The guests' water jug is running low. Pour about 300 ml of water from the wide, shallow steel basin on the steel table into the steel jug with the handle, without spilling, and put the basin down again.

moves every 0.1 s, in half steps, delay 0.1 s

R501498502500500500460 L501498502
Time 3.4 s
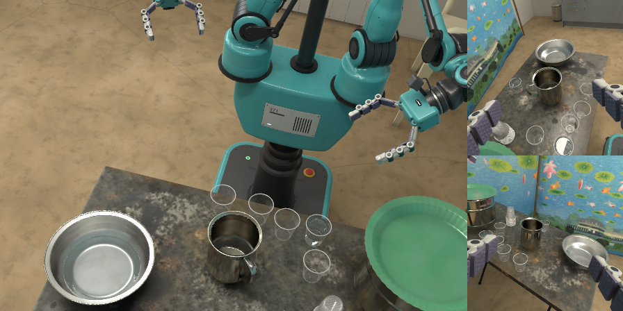C548 R488723543524530408403506476116e566660594 L595719460417549473467497594117e627656576

R499498496501500502460
R497500485503498505460
R493504461508494511460
R487510439514492520462 L500496503
R483518419515490526500
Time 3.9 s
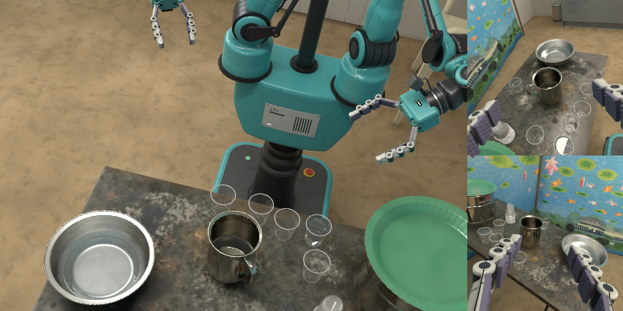C548 R488724539525534409403503475063e567660595 L596719460417549473467497594117e627656576

R480526409518488529500
R480534404519488531500
R480540404520488532500
R481544406520488532500
R482548408520488532500
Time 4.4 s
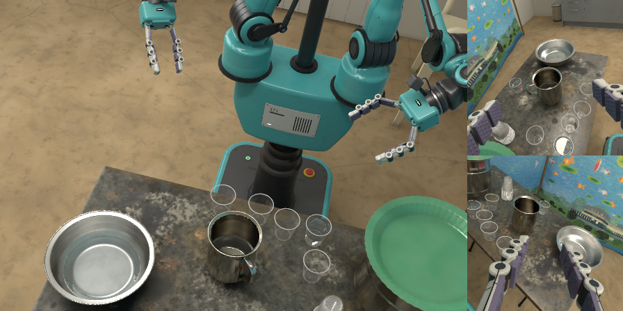C548 R484731520524551417407488465045e561658602 L595719460417549473467497594117e627656576

R483554409519488531500
R483558412519488531500
R484562414519488531500
R483564417520488532500
R483568419520488532500
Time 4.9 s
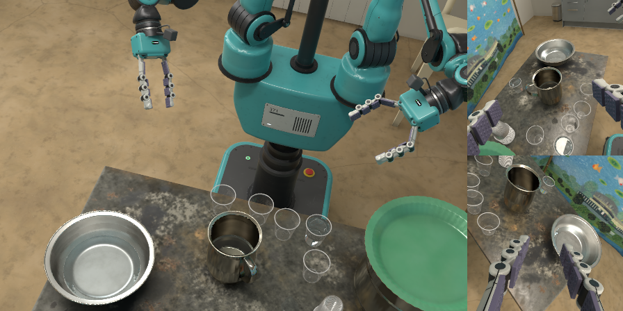C548 R480745499518568429416473453045e544656599 L595719460417549473467497594117e627656576

R484570421520486532500
R483574424522486531500
R483574427522488531500
R484576431522488531500
R484576435520486532500
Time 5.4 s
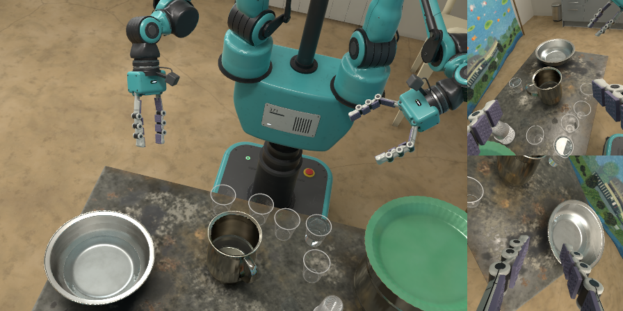C548 R476759484509580440427464441045e533656589 L595719460417549473467497594117e627656576

R485578440520486532500
R484578443520486532500
R485578447520486532500
R485578450523486533500
R485572457522486531500
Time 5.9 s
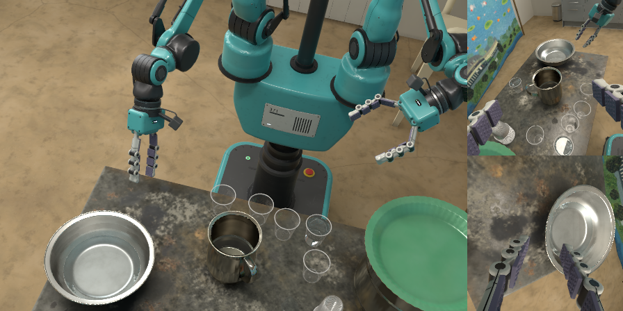C548 R473776471495588453443459429045e523661572 L595719460417549473467497594117e627656576

R486564466521488530500
R488550476514490524500
R493534486510494518500
R497518492507496510500
hold
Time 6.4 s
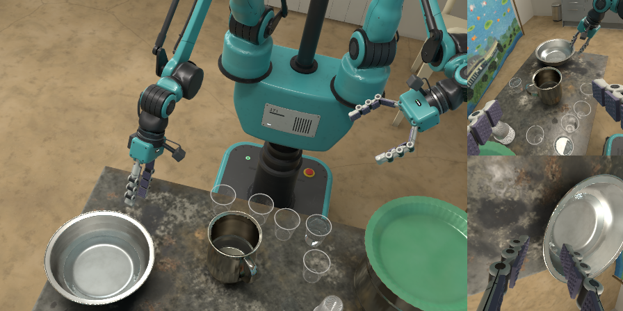C548 R470788465482591463456459420045e519667558 L595719460417549473467497594117e627656576

R500500500
hold
hold
hold
hold
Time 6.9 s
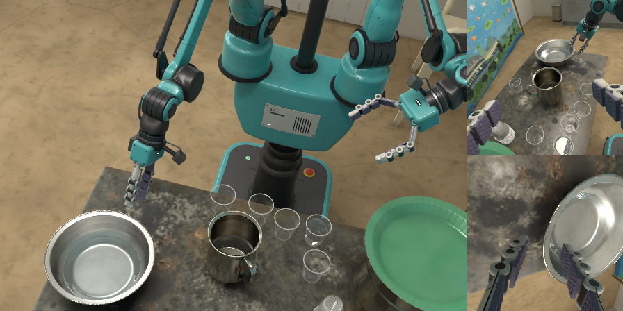C548 R470789465481591464457460419045e519668557 L595719461417549473467497594117e627656576

R500496503
R501494504
hold
hold
hold
